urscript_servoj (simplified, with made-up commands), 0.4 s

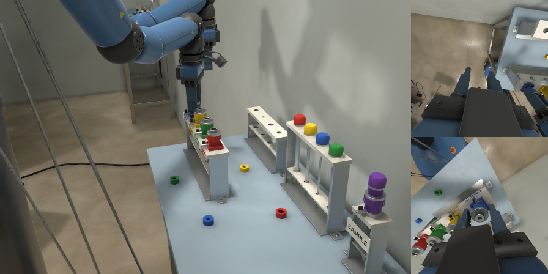R joints -51 30 61 0 -91 -104, 412 202 170, 0 1 -100, 41 91 1, 45. L joints 25 19 88 0 -108 -29, 506 411 225, 0 0 -100, -7 -100 1, 40. Torso joints 834. Base. Camera 192 -887 584, 20 88 -43, 97 -24 -4
right: servoj([-0.8982, 0.5261, 1.0679, 0.0041, -1.5887, -1.8213])
right: rq_move(133)
left: servoj([0.4318, 0.3385, 1.5379, 0.0031, -1.8815, -0.5009])
left: rq_move(146)
set_torso([0.834])
set_base([0.000, 0.000, 0.0000])

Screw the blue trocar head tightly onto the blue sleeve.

right: servoj([-0.8973, 0.5287, 1.0612, 0.0061, -1.5910, -2.7596])
right: rq_move(169)
set_base([0.000, 0.000, 0.0004])
